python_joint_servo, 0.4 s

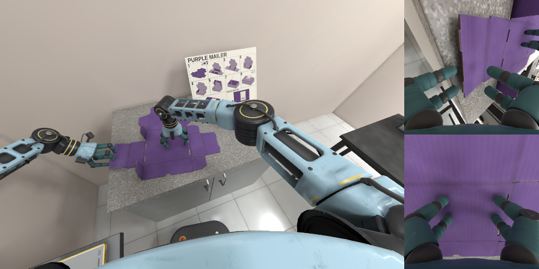R joints 80 -6 -101 50 -91 76 -34, 518 55 15, 0 0 -100, 1 -100 0, 72, tips 19 -45 129, 19 43 129, -19 43 129, -19 -43 129. L joints 68 69 -90 77 -52 67 -98, 468 331 20, 1 -62 -78, 1 -78 62, 41, tips 19 29 113, 19 -29 113, -19 -29 113, -19 29 113. Torso joints 740. Base. Camera 123 -11 563, 61 -10 -79, -16 -99 0
right.servo_j([1.405, -0.112, -1.769, 0.866, -1.585, 1.326, -0.589])
right.gripper.move(0.072)
right.move_thumb(0.019, -0.045, 0.129)
right.move_index(0.019, 0.043, 0.129)
right.move_middle(-0.019, 0.043, 0.129)
right.move_ring(-0.019, -0.043, 0.129)
left.servo_j([1.179, 1.201, -1.574, 1.341, -0.901, 1.171, -1.703])
left.gripper.move(0.041)
left.move_thumb(0.019, 0.029, 0.113)
left.move_index(0.019, -0.029, 0.113)
left.move_middle(-0.019, -0.029, 0.113)
left.move_ring(-0.019, 0.029, 0.113)
torso.move(0.740)
base.move(0.000, 0.000, 0.000)

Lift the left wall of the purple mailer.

right.servo_j([1.383, -0.128, -1.779, 0.834, -1.589, 1.311, -0.598])
right.gripper.move(0.056)
right.move_thumb(0.019, -0.041, 0.129)
right.move_index(0.019, 0.038, 0.129)
right.move_middle(-0.019, 0.035, 0.129)
right.move_ring(-0.019, -0.043, 0.130)
left.servo_j([1.304, 1.235, -1.602, 1.530, -0.920, 1.148, -1.519])
left.move_thumb(0.019, 0.028, 0.113)
left.move_middle(-0.019, -0.029, 0.112)
torso.move(0.739)
